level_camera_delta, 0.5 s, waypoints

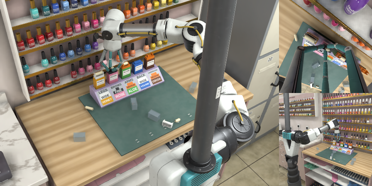R -103 1040 1285, -8 99 13, 80 -1 60, 13, tips 0 -13 200, 12 6 200, -11 6 200. Base. Camera 1192, 2 68 73, 100 -4 0

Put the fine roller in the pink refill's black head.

R500501500500500500512t500492500i503506499m497504499 B500500500
